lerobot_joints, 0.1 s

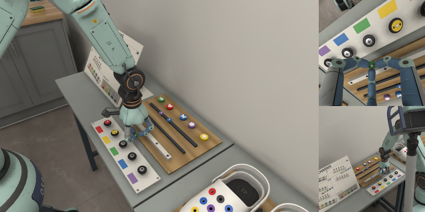R joints -4 30 120 -1 23 -34, 404 33 44, 0 0 -100, 77 64 0, 16, tips 0 -16 132, 15 8 131, -13 7 132. Torso joints 287. Base. Camera 240 -521 640, 33 71 -63, 90 -43 -2
{"j1.pos": -4.3, "j2.pos": 30.2, "j3.pos": 119.7, "j4.pos": -0.8, "j5.pos": 22.9, "j6.pos": -34.4, "grip.pos": 11, "thumb_x.pos": 0.0, "thumb_y.pos": -15.9, "thumb_z.pos": 132.2, "index_x.pos": 14.5, "index_y.pos": 8.1, "index_z.pos": 131.1, "middle_x.pos": -13.0, "middle_y.pos": 7.2, "middle_z.pos": 131.9, "t1.pos": 287.3, "forward.pos": 0.0, "left.pos": 0.0, "turn_left.pos": 0.0}

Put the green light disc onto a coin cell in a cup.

{"j1.pos": -6.2, "j2.pos": 28.7, "j3.pos": 123.9, "j4.pos": -0.9, "j5.pos": 20.6, "j6.pos": -33.0, "grip.pos": 0, "thumb_x.pos": 0.0, "thumb_y.pos": -12.9, "thumb_z.pos": 130.4, "index_x.pos": 11.5, "index_y.pos": 6.3, "index_z.pos": 129.1, "middle_x.pos": -10.0, "middle_y.pos": 4.8, "middle_z.pos": 130.0, "t1.pos": 287.3, "forward.pos": 0.0, "left.pos": 0.0, "turn_left.pos": 0.0}
